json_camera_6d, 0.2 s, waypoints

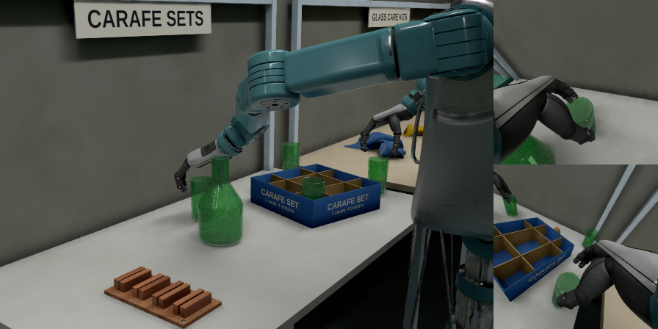R 374 -45 1607, -23 97 -5, -80 -16 58, 74, tips 15 2 125, 21 91 126, 4 91 125. L -112 47 1409, -7 75 66, 99 -3 14, 73, tips 15 -3 125, 21 -91 126, 4 -91 125. Base. Camera 506, 1 -97 -26
{"right": {"position": [0.374, -0.045, 1.607], "rotation": [-0.553, -0.173, -0.815, -0.801, -0.158, 0.577], "gripper": 0.074, "thumb": [0.015, 0.002, 0.125], "index": [0.021, 0.091, 0.126], "middle": [0.004, 0.091, 0.125]}, "left": {"position": [-0.112, 0.047, 1.409], "rotation": [-0.128, -0.658, 0.742, 0.989, -0.031, 0.143], "gripper": 0.073, "thumb": [0.015, -0.003, 0.125], "index": [0.021, -0.091, 0.126], "middle": [0.004, -0.091, 0.125]}, "base": [0.000, 0.000, 0.000]}

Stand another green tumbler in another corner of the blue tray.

{"right": {"position": [0.374, -0.045, 1.607], "rotation": [-0.553, -0.173, -0.815, -0.801, -0.158, 0.577], "gripper": 0.074, "thumb": [0.015, 0.001, 0.124], "index": [0.021, 0.091, 0.126], "middle": [0.004, 0.092, 0.125]}, "left": {"position": [-0.112, 0.047, 1.409], "rotation": [-0.128, -0.659, 0.741, 0.989, -0.030, 0.144], "gripper": 0.072, "thumb": [0.015, -0.005, 0.125], "index": [0.021, -0.089, 0.126], "middle": [0.004, -0.089, 0.125]}, "base": [0.000, 0.000, 0.000]}
